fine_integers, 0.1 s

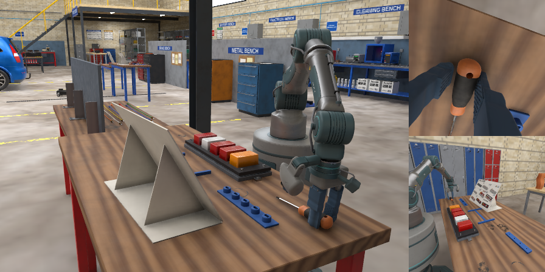R 441 531 875, 0 -9 -100, 100 -5 0, 38. Base. Camera 1087 1058 1301, -50 -83 -25, -86 51 1
44091,53060,87459,22285,21220,-923,3768,0,0,0

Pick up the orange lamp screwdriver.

44090,53061,87467,22288,21225,-899,2755,2,9,1
